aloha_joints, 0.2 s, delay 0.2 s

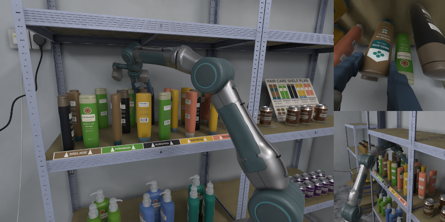R joints -33 26 58 -32 69 58, 678 279 1211, 64 -16 -75, 33 94 8, 62. Torso joints 44. Base. Camera -294 428 1333, 93 -30 -22, -30 -95 1
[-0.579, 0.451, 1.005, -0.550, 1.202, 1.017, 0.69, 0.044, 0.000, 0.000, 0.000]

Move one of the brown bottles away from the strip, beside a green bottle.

[-0.582, 0.461, 0.996, -0.553, 1.206, 1.018, 0.86, 0.043, 0.000, 0.000, 0.000]
